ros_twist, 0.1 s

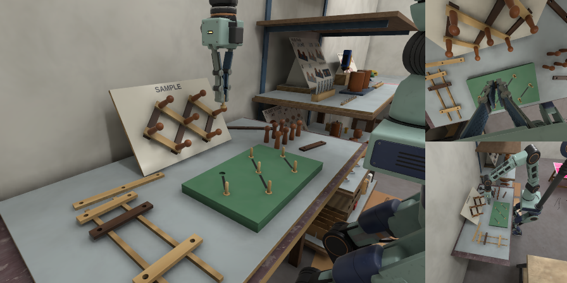R 452 196 953, 1 0 -100, 1 -100 0, 7. Base. Camera 25 705 1073, 63 -69 -36, -74 -67 0

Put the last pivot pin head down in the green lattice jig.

twist: {linear: {x: -0.133, y: 0.169, z: -0.096}, angular: {x: 0.00, y: 0.00, z: 0.00}}
gripper: {position: 0.000}
cmd_vel: {linear: {x: 0.000, y: 0.000}, angular: {z: 0.00}}
